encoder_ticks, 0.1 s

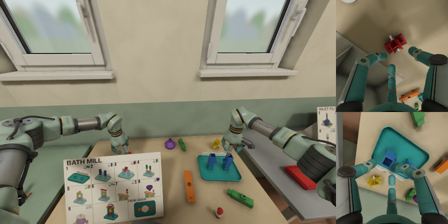R joints 84 28 -86 63 -133 109 80, 627 -237 167, 1 -5 -100, -17 98 -5, 38, tips 0 -47 146, 15 9 147, -15 8 147. L joints 95 55 -114 89 -112 80 14, 531 386 132, 7 0 -100, 100 5 7, 45, tips 0 49 146, 18 -10 147, -18 -11 146. Torso joints 406. Base. Head 12 30. Camera 117 19 686, 85 17 -50, 20 -98 0
3003,2365,1067,2767,533,3287,2963,38,0,-47,146,15,9,147,-15,8,147,3132,2678,756,3065,772,2953,2208,45,0,49,146,18,-10,147,-18,-11,146,406,0,0,2048,2179,2386

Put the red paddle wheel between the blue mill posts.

3003,2365,1067,2768,533,3287,2963,38,0,-47,146,15,9,147,-15,8,147,3103,2669,762,3043,771,2932,2234,45,0,49,146,18,-10,147,-18,-11,146,406,0,0,2048,2180,2386
